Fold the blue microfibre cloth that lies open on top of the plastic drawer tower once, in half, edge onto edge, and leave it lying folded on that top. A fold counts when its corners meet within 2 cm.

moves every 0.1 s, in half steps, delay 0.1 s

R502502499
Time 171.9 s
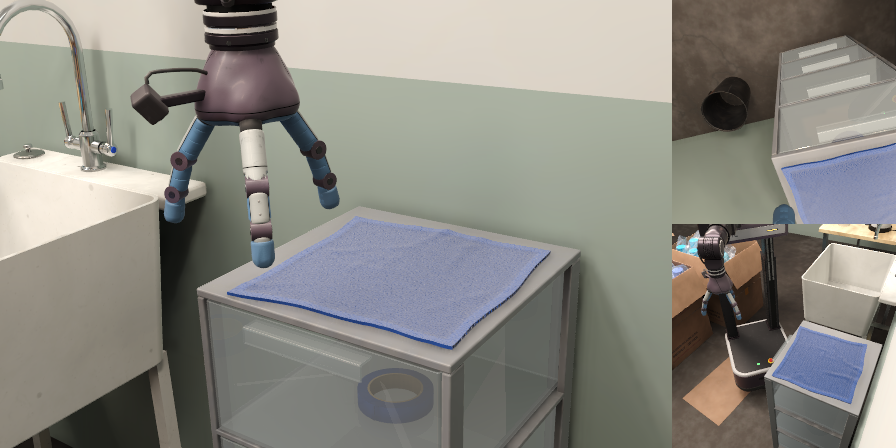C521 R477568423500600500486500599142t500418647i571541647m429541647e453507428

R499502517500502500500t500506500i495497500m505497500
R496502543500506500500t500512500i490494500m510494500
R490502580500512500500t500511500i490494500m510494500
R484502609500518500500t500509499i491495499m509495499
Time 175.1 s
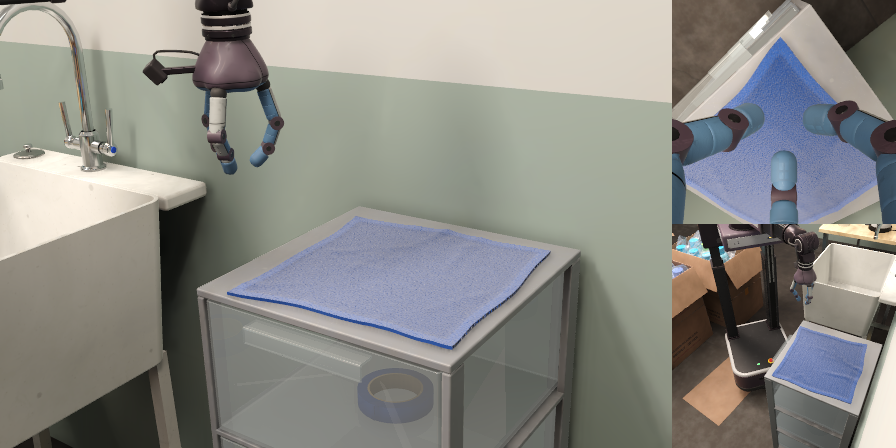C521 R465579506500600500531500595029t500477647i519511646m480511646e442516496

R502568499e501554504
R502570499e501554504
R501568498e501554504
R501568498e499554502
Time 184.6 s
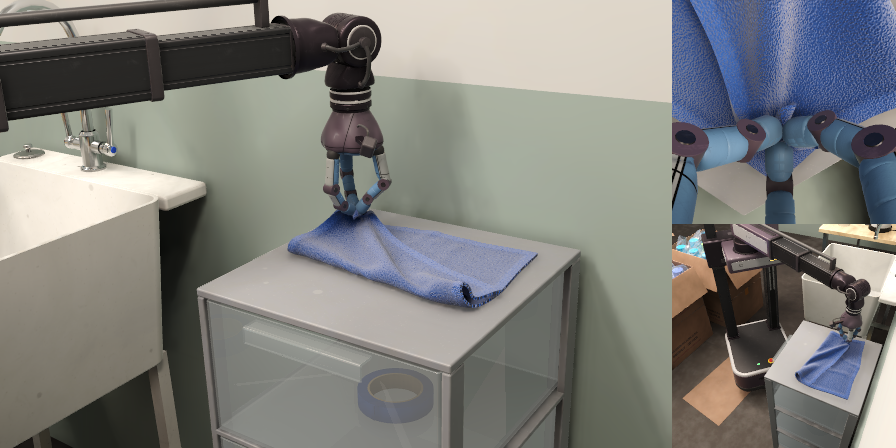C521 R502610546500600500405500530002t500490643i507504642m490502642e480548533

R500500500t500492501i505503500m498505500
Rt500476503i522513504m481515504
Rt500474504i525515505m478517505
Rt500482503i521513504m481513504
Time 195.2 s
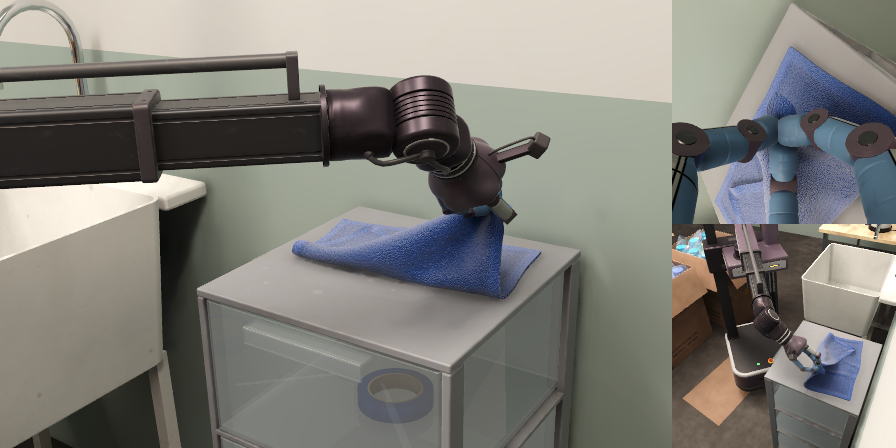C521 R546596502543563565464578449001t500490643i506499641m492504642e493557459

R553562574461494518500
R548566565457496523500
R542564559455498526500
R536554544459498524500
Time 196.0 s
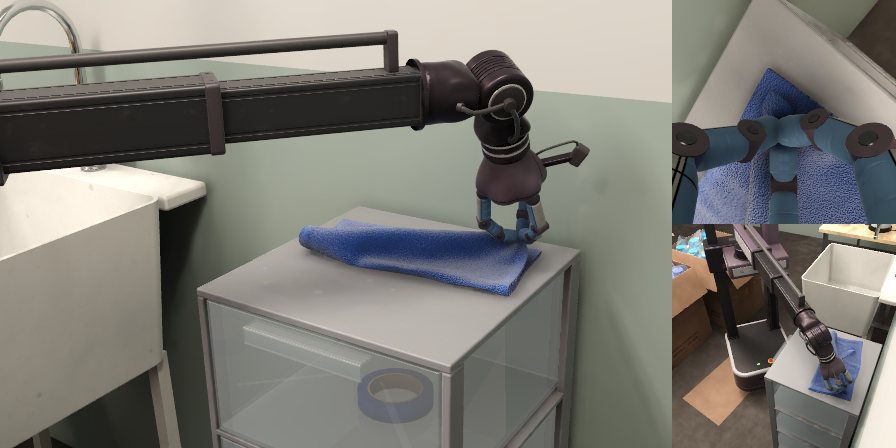C521 R558613520522591535453541422001t500491643i506499641m492505642e520557492

hold
hold
hold
hold
R507500504
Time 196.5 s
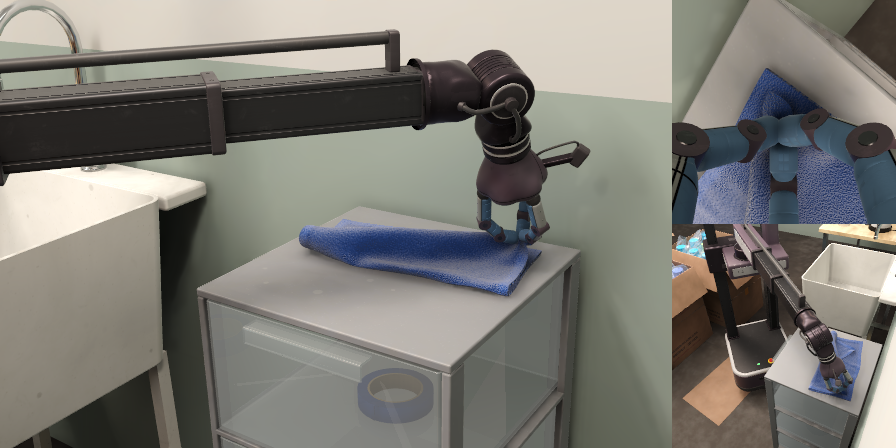C521 R558613520522591534453541422001t500491643i506499641m492505642e520557493

R513500509t500522485i474489477
R513500509t500512491i484494487m520489485
Rt500491501i506507501m497502500
Rt500476504i523517506m480512505
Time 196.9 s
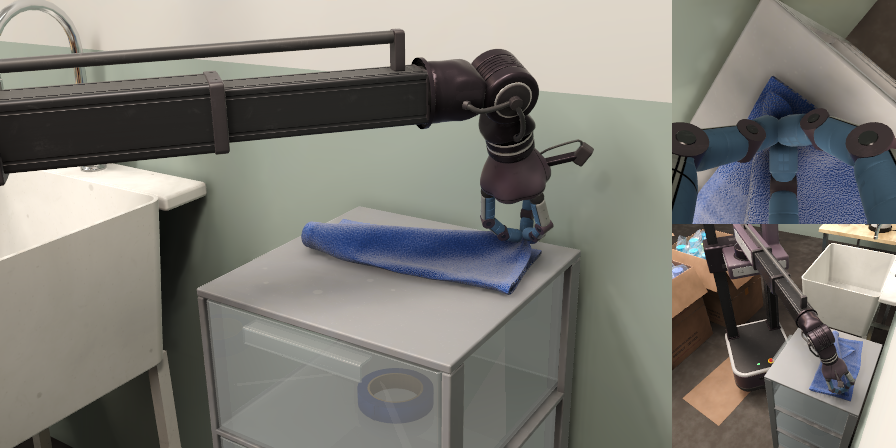C521 R560613521522591534453541422002t500490643i506499641m491504642e522557494

Rt500474504i527519506m476514504
Ri521515505m480512504
Rt500494500i509507501m491505501
Ri502502500m498501500
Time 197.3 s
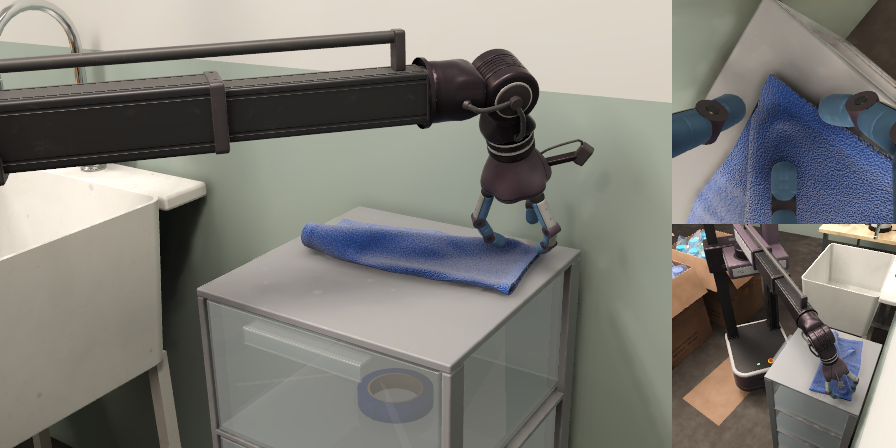C521 R560613521522591535453541422055t500464646i531517647m470518647e522557494

Rt500501500
R502502499
hold
R504500499
hold
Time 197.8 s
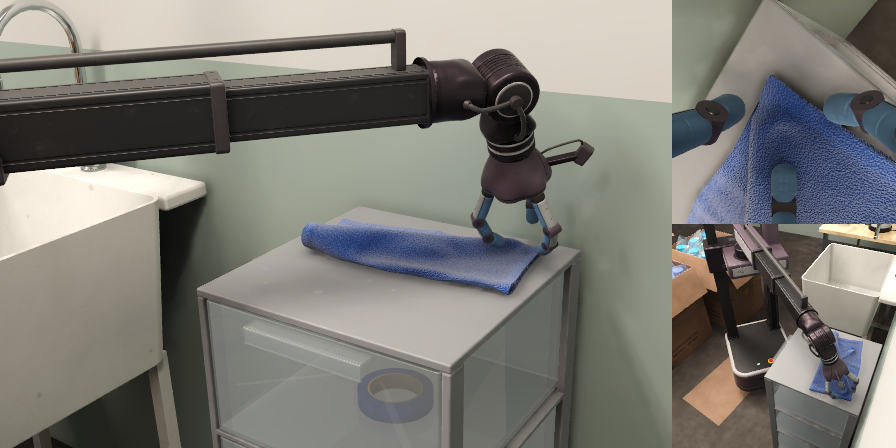C521 R560613521522591534453541422056t500464646i532518646m469518646e522557494

hold
R499498498502500499500
R489486497514500492500
R472470496527496484500t500502500i498499500m502499500
R437460500529482473500t500508500i493496500m507496500
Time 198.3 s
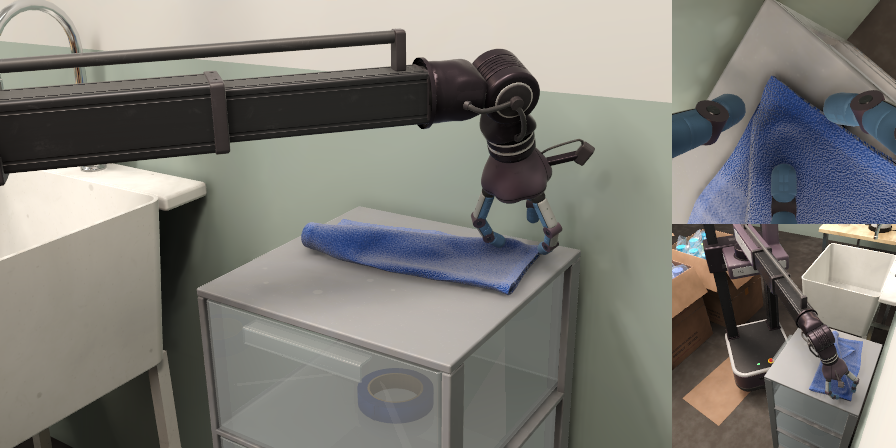C521 R560613521523590536454543423056t500464646i532518646m469518646e522557493

R408460506521464465500t500511500i490494500m510494500
R392468517506446457500t500507500i493496500m507496500
R395478525493438454500t500508497i489494496m511494496
R403488531484436453500t500501500i499499500m501499500
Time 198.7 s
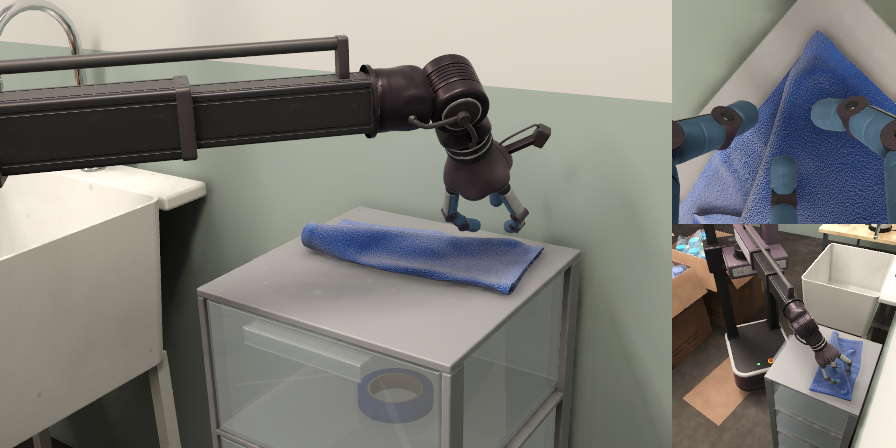C521 R547606523531579553477560423037t500474646i523513647m477513646e503557485

R410494535480436454500t500503499i495498498m504498498
R415498537476436453500t500514495i483490492m517490492
R419500543474436453500t500499501i501501501m499501501
R422504548472436454500t500507497i491495496m509495496
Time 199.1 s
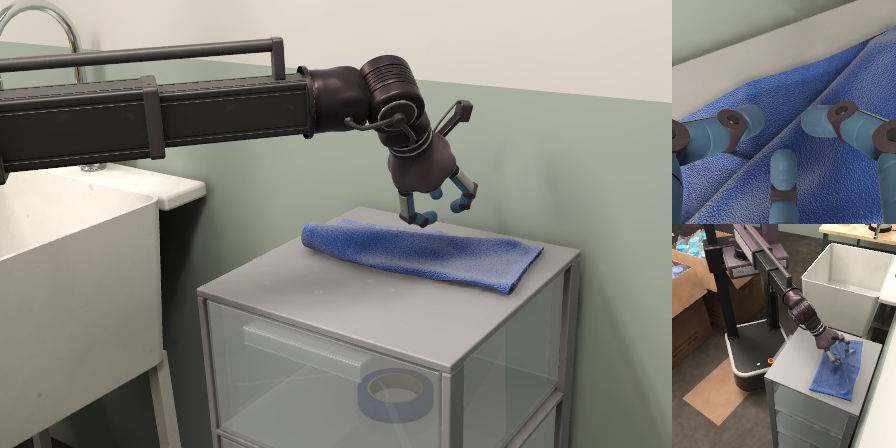C521 R530604529532576556525550417019t500481644i515509643m485508643e486557488

R424508554469436459500t500493504i509505505m491506505
R428514561467438464500
R435522563465446473500t500494503
R451528552467462487500
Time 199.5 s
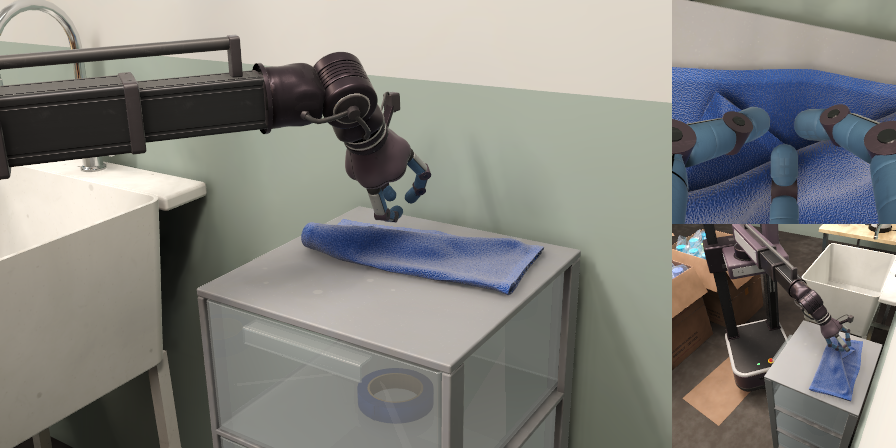C521 R516605539531578554566524428023t500479646i516509645m484510645e474557497

R468530539471480502500
R485522519481492506500m499500500
R496512507
hold
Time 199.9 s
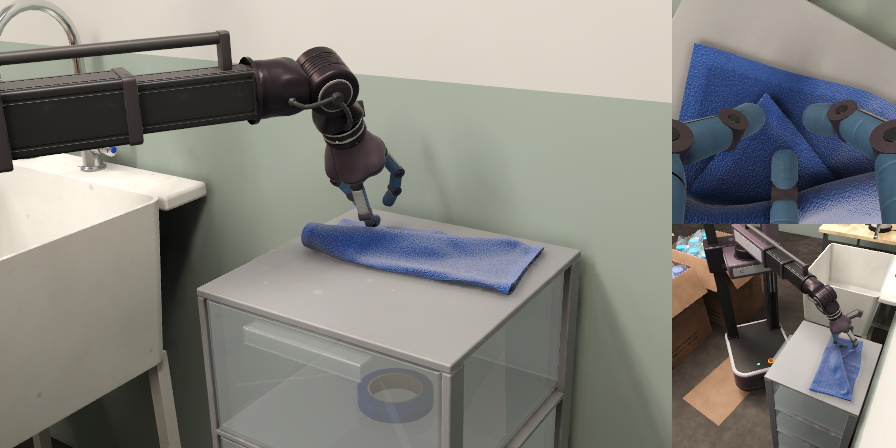C521 R509610546526586544578509438029t500477647i519511647m481512647e471557509

hold
hold
hold
hold
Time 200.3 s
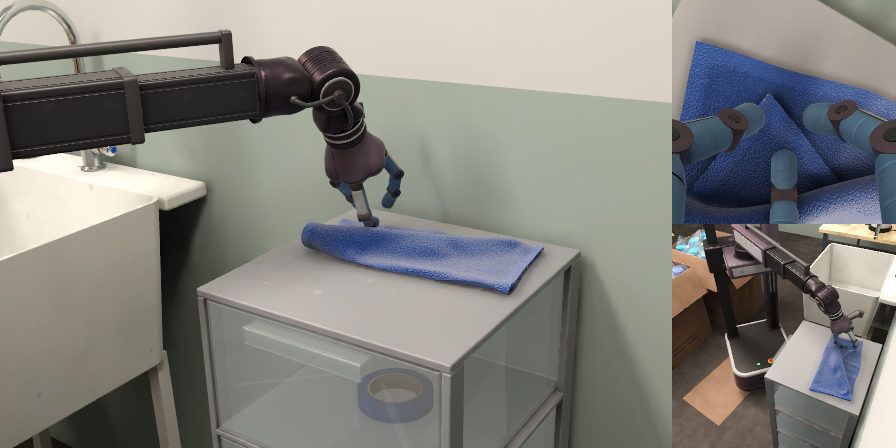C521 R509611547525587543578508438029t500477647i519511647m480511646e471557510

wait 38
R500512500490500507500
R501522502479500513500
R500534506466500520500
R500534506457500523500
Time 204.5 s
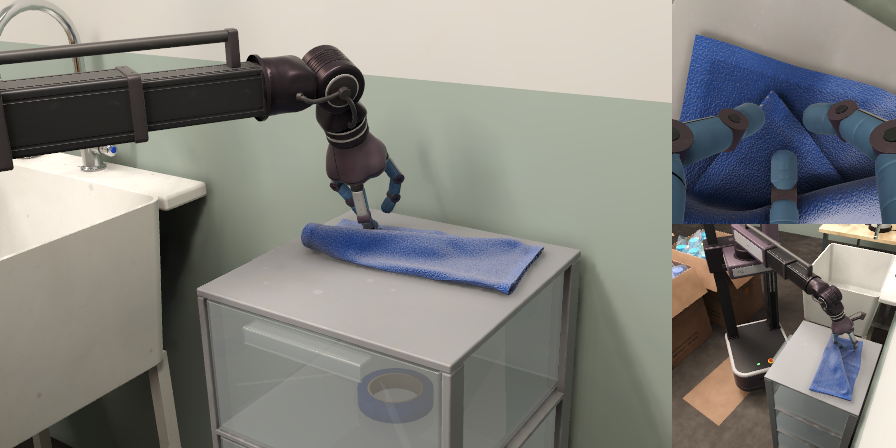C521 R509613547521591537578507438029t500477647i519511647m480511646e473557512

R500532506452500527500
R502524506452500527500
R501514504461500522500
R501506502472502517500
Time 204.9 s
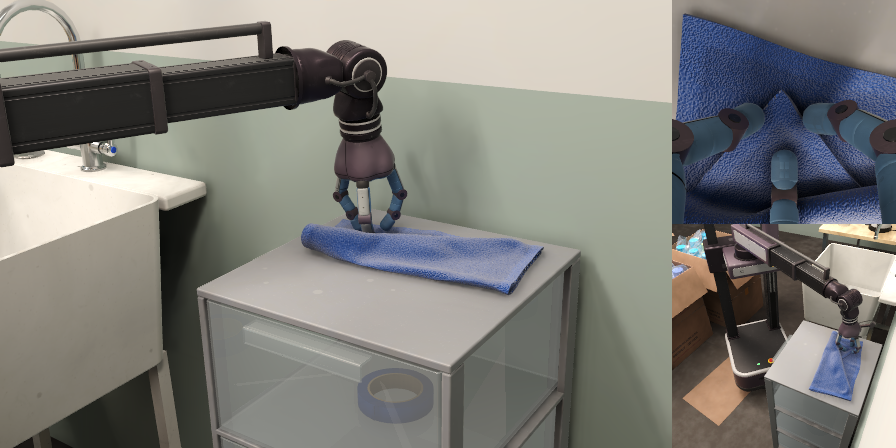C521 R508618547506599510577502436029t500477647i519511647m481511646e481557527

R498500501484500511500
hold
Rm498500501
R501500498500500500500
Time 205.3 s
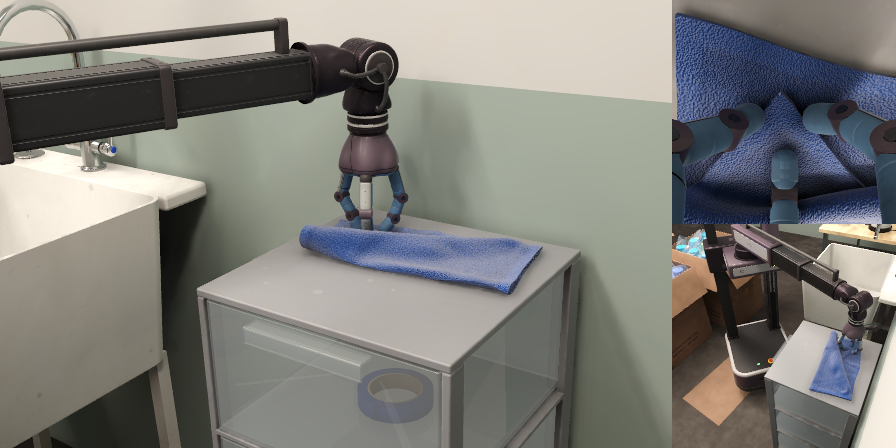C521 R508619548500600500577500436029t500477647i519511647m481511646e486557535

hold
Rt500503500i498499500m501499501
Rt500506498i493496497m507496497
Rt500517492i479488488m520488488
Rt500525486i470483479m530482479
Rt500522487i474485480m526485480
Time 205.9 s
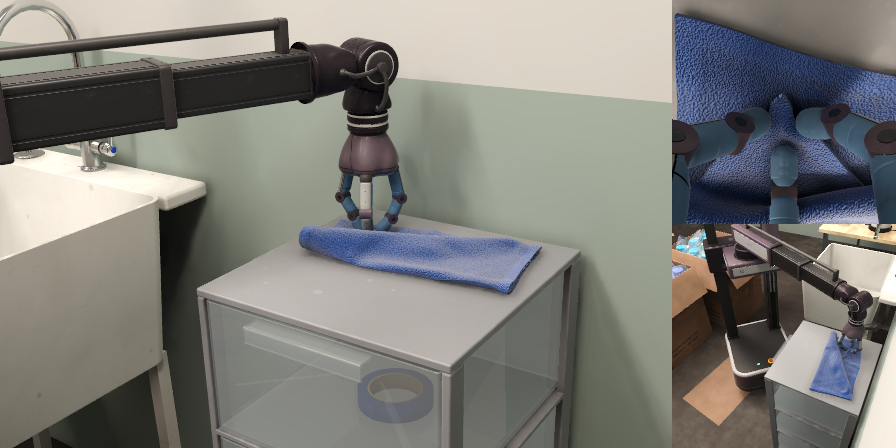C521 R508619547500600500577500436012t500485644i511507643m488507643e486557535

Rt500521486i474486478m527486478
Rt500522485i473486477m528486477
Rm528485477
Rt500522485i473485476
Rm528485476
hold
Ri472485476
hold
Rt500523485
hold
Rt500523484i472485475m529485475
R499500498502500499500t500523484
R499500498514500492500
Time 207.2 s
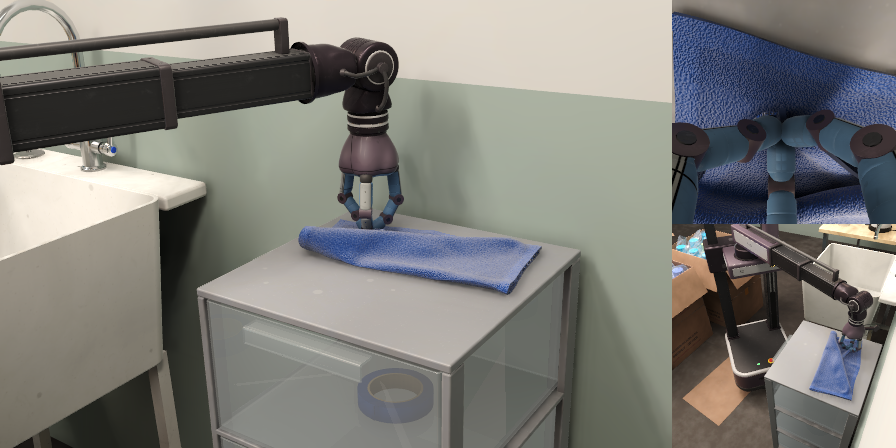C521 R508619547500600500577500436001t500490643i507503642m491503642e486557535

R497494497528496483500
R492484500546486472500
R485470506552472464500
R478464517546456457500
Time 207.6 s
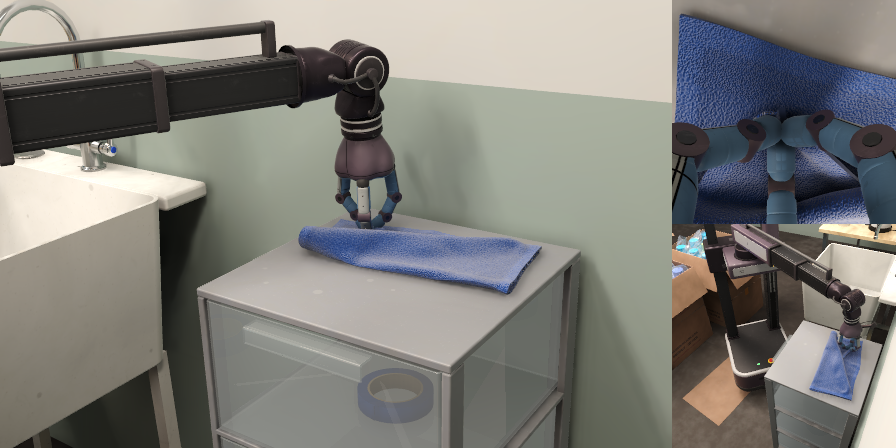C521 R508618548508599514579502438001t500490643i507503642m491503642e481557527

R472466525531444457500t500524484
R468476534511434459500
R468490539496434466500m530485475
R474504533483446478500t500524483i472485474m530485474
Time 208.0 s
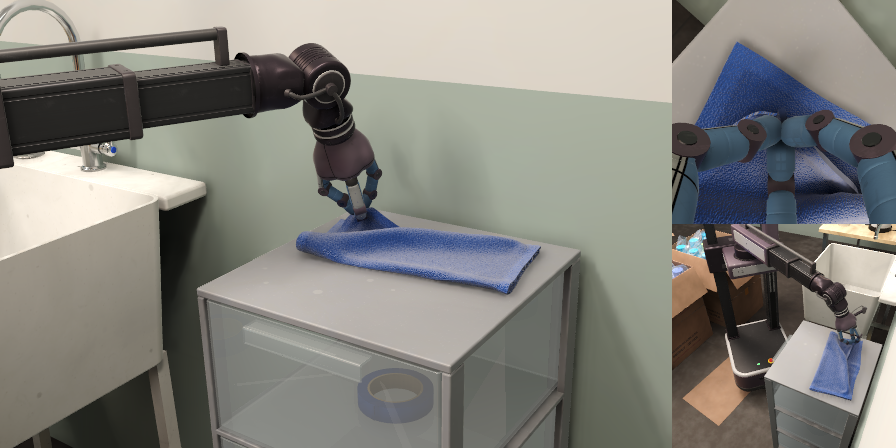C521 R504612553523589539593492465001t500490643i507503642m491503642e467557517

R483512522479462492500
R495512510
R499506502492492502500
hold
